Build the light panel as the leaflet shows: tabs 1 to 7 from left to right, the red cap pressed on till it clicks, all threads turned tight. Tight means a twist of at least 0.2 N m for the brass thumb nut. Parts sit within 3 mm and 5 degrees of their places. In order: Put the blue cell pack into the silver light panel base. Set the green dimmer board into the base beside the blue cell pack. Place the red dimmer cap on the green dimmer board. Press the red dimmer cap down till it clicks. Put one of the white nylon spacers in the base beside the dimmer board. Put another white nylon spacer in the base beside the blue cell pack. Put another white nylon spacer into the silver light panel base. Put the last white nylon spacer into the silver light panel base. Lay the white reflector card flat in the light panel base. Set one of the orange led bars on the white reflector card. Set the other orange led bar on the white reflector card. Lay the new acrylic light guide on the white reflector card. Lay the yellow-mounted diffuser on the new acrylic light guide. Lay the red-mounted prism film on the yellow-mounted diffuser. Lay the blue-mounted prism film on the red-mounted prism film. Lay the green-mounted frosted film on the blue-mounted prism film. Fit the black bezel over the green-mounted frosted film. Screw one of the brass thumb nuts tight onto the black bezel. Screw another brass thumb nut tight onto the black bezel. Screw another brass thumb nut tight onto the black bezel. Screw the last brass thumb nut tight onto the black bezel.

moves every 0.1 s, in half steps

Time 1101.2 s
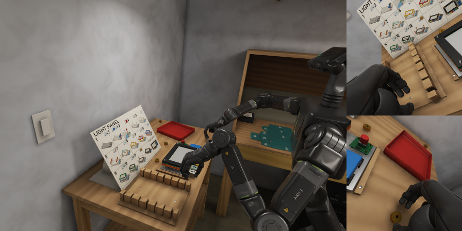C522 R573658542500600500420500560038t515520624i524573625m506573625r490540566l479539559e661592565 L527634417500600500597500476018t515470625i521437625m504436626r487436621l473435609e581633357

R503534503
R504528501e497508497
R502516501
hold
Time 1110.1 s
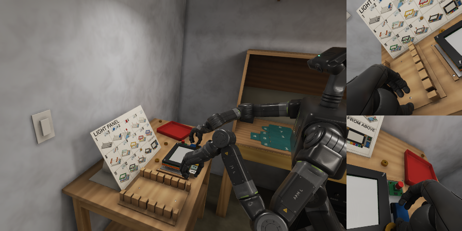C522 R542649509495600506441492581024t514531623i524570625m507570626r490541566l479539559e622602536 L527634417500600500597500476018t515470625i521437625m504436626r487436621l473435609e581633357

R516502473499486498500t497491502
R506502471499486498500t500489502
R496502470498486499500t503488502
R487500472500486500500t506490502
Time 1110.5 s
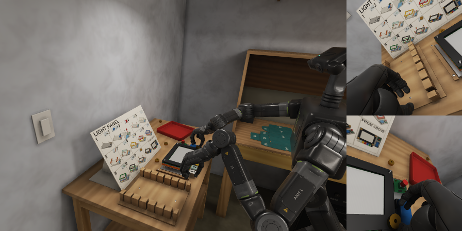C522 R544649505496600506434493575032t506523624i524570625m507570626r490541566l479539559e622602536 L527634417500600500597500476018t515470625i521437625m504436626r487436621l473435609e581633357

R479498478499486502500t510494502
R474498489499486502500t512500501
R473498499498488501500t510505500
R478498511498488499500t506509499
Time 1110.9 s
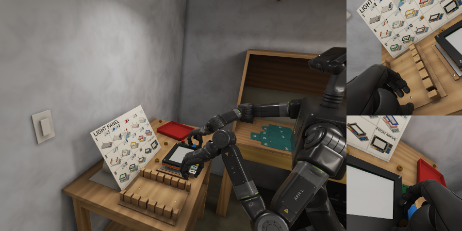C522 R539649502495600505428493569039t517516625i524570625m507570626r490541566l479539559e621602534 L527634417500600500597500476018t515470625i521437625m504436626r487436621l473435609e581633357

R486498519500488500500t502508499
R496498524500486500500t500506499
R504498524499486502500t498505500
R513498522500488500500t495504500
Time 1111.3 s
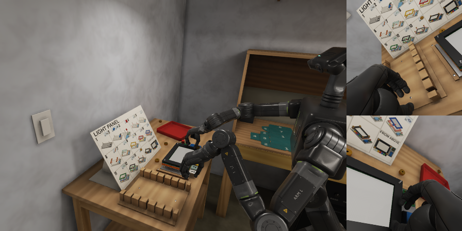C522 R536649505495600504422493562031t522524624i524570625m507570626r490541566l479539559e622601537 L527634417500600500597500476018t515470625i521437625m504436626r487436621l473435609e581633357

R520498518500488500500t493502500e521492529
R526500509500486500500t492499500
R529500502500486500500t492495500
R528502489500486500500t493493501
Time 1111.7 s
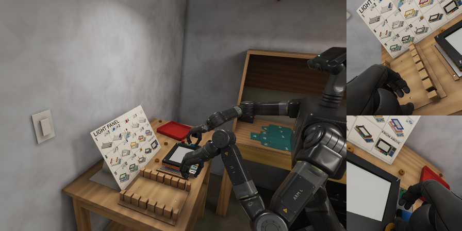C522 R539649508494600504418493556024t517531623i524570625m507570626r490541566l479539559e626600542 L527634417500600500597500476018t515470625i521437625m504436626r487436621l473435609e581633357

R524502480500486500500t495491501
R516502471500486500500t498489502
R509502469498486499500t501488502
R504500472498490499500t504489502
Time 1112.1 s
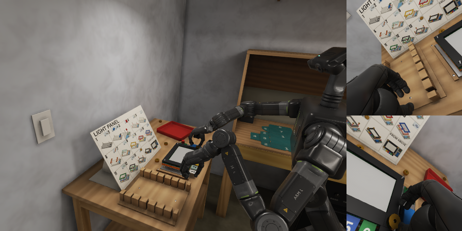C522 R542649505494600504413493548031t507524624i524570625m507570626r490541566l479539559e628601543 L527634417500600500597500476018t515470625i521437625m504436626r487436621l473435609e581633357

Rt508493501
R501498490500498500500t510499501
Rt509503500
Rt507506500
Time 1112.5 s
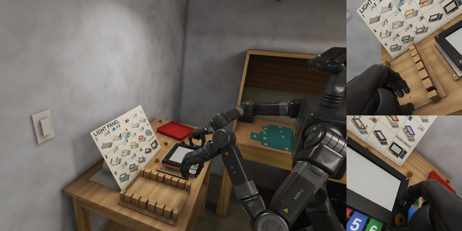C522 R542650502494600503411493546039t515516625i524570625m507570626r490541566l479539559e627601542 L527634417500600500597500476018t515470625i521437625m504436626r487436621l473435609e581633357

R500498500500500500500t504507499
R493498494500496500500t502508499
R485498487500490500500t501509499
R478498490499488502500t501511499
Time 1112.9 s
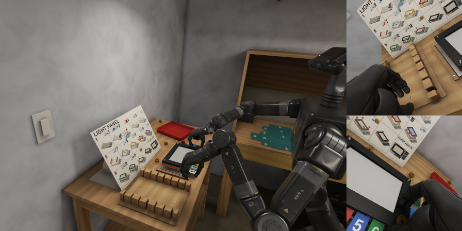C522 R541650501494600503410493543038t517517625i524570625m507570626r490541566l479539559e626601541 L527634417500600500597500476018t515470625i521437625m504436626r487436621l473435609e581633357

R474496497499486502500t501512499
R477496508500486500500t499512499
R483498518500488500500
R492498523500488500500t497504499
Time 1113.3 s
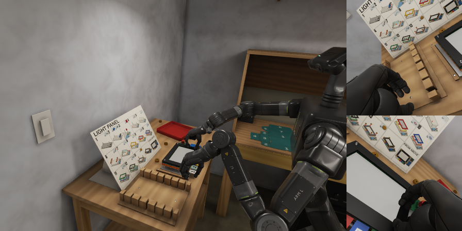C522 R536650501494600503407493535026t519529624i524570625m507570626r490541566l479539559e625600541 L527634417500600500597500476018t515470625i521437625m504436626r487436621l473435609e581633357

R500498523499488502500t496501499
R509496519499486502500t496498500
R517498515500486500500t498495501
R522500510500486500500t499493501
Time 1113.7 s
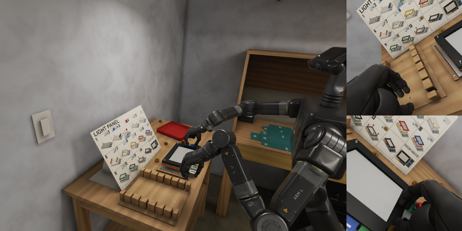C522 R537649505493600502404493527024t515531623i524570625m507570626r490541566l479539559e628600544 L527634417500600500597500476018t515470625i521437625m504436626r487436621l473435609e581633357

R524500503500486500500t499492501e519492520
R527500493500486500500t499490501
R527500485500488500500t500487502
R522502475498486499500t502487502
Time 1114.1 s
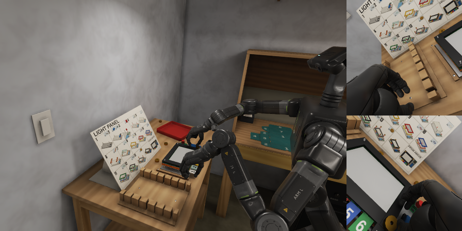C522 R541649505493600502402493518027t511528623i524570625m507570626r490541566l479539559e632598548 L527634417500600500597500476018t515470625i521437625m504436626r487436621l473435609e582633357

R513500468498486499500t504489502
R501498465498486499500t506494501
R490498468500488500500t507499501
R482498476500488500500t507503500
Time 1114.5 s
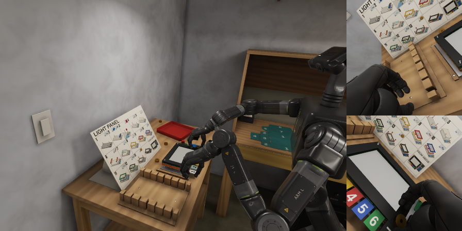C522 R542650500493600501401493509041t514514625i524570625m507570626r490541566l479539559e631599547 L527634417500600500597500476018t515470625i521437625m504436626r487436621l473435609e582633357

R477498487500488500500t504506500
R477496500499488502500t502508499
R481498507499488502500t499508499
R485498517500486500500t497509499
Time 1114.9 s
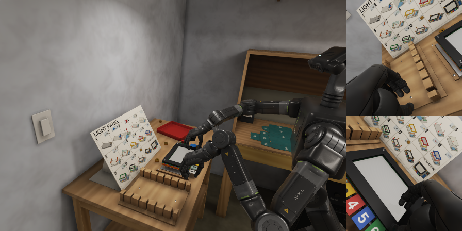C522 R537650498493600500400493501037t521518625i524570625m507570626r490541566l479539559e629598545 L527634417500600500597500476018t515470625i521437625m504436626r487436621l473435609e582633357

R492498523500486500500t495509499
R498498529500488500500t493506499
R509500527499488502500t492502500
R519500522500486500500t492498500
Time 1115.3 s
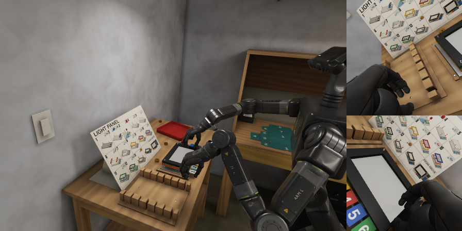C522 R535649502493600499401493493025t518530623i524570625m507570626r490541566l479539559e630597546 L527634417500600500597500476018t515470625i521437625m504436626r487436621l473435609e582633357

R527500514500486500500t494496501
R530500504500486500500t495493501
R531500494500488500500t498491501
R528500483500486500500t500490501e506496508
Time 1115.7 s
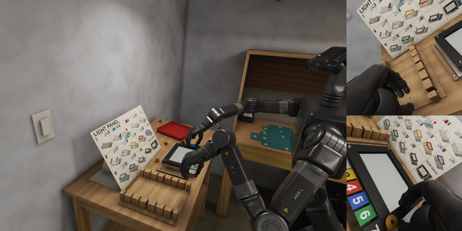C522 R540649503493600499402493484026t510529623i524570625m507570626r490541566l479539559e634597550 L527634417500600500597500476018t515470625i521437625m504436626r487436621l473435609e582633357

R522500479500488500500t503491501e503494505
Rt506493502
Rt508496501
R504500493t509500501
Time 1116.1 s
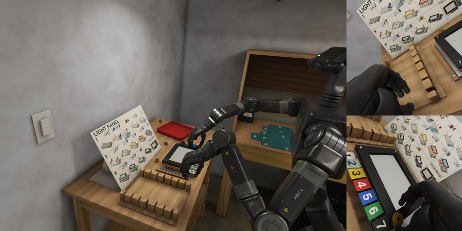C522 R542650501493600499403493478036t509519624i524570625m507570626r490541566l479539559e635596551 L527634417500600500597500476018t515470625i521437625m504436626r487436621l473435609e582633357

R504500495t508502500
Rt507504500
Rt506506500
Rt506508500
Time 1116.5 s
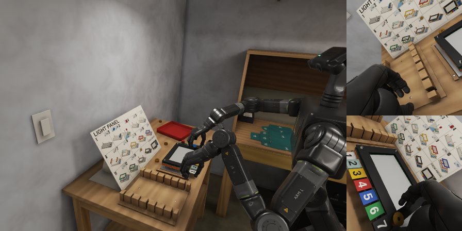C522 R542650501493600499403493478038t515517625i524570625m507570626r490541566l479539559e635596551 L527634417500600500597500476018t515470625i521437625m504436626r487436621l473435609e582633357

Rt505509499
Rt504510499
Rt504511499
R501498490498498499500t503511499
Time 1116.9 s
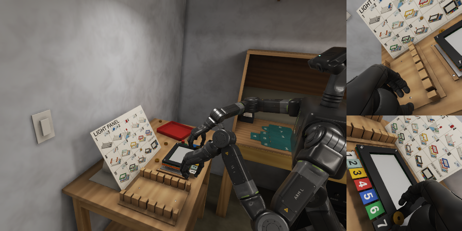C522 R542650501493600499403493478036t516519625i524570625m507570626r490541566l479539559e635596551 L527634417500600500597500476018t515470625i521437625m504436626r487436621l473435609e582633357

R499498481498494499500t503512498
R493498473500490500500t503512498
R487498472499488502500t503514498
R479498478499486502500
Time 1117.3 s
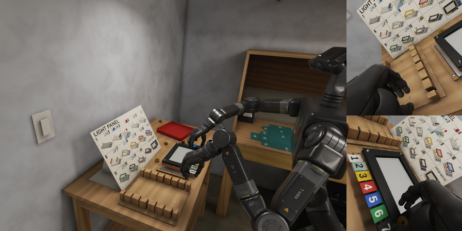C522 R542650497494600498404494473035t520520625i524570625m507570626r490541566l479539559e633596549 L527634417500600500597500476018t515470625i521437625m504436626r487436621l473435609e582633357

R476498489499486502500t498515497
R477498500500486500500t496509498
R483498508500488500500t496501499
R488498513500488500500t497493501
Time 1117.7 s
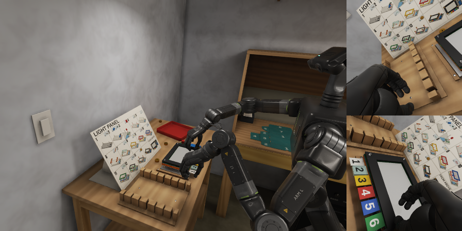C522 R537650496494600498407494464021t517534623i524570625m507570626r490541566l479539559e630596547 L527634417500600500597500476018t515470625i521437625m504436626r487436621l473435609e582633357

R495496519499488502500t498491502
R502496521499486502500
R512498524500488500500t499493501
R521502522500488500500t498492501
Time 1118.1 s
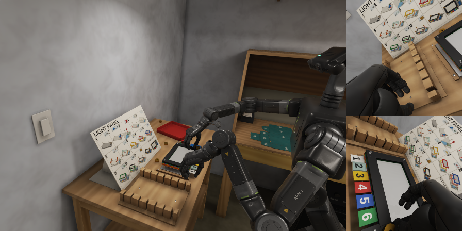C522 R536649499493600497410493456025t516530623i524570625m507570626r490541566l479539559e630596547 L527634417500600500597500476018t515470625i521437625m504436626r487436621l473435609e582633357

R529502514501488498500t498490501
R534502503501486498500t499489501
R535502493501486498500t501489502
R530502481500486500500
